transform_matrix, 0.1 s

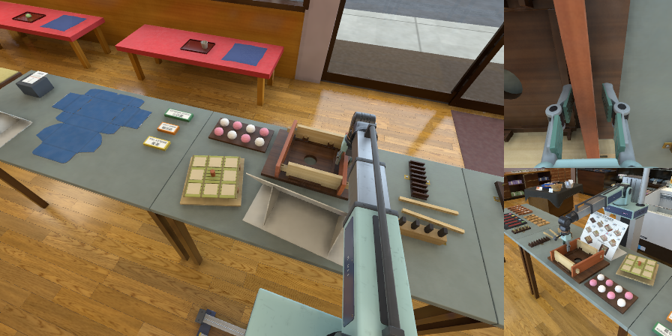R 785 39 59, 0 0 -100, -2 -100 0, 38. Base. Camera 25 195 886, 57 20 -79, 33 -94 0
matrix: 1.000 -0.015 0.002 0.785 -0.015 -1.000 0.001 0.039 0.002 -0.001 -1.000 0.059; gripper: 0.038
base: 0.000 0.000 0.000

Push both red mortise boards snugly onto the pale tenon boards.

matrix: 1.000 -0.015 0.001 0.785 -0.015 -1.000 0.000 0.039 0.001 0.000 -1.000 0.059; gripper: 0.000
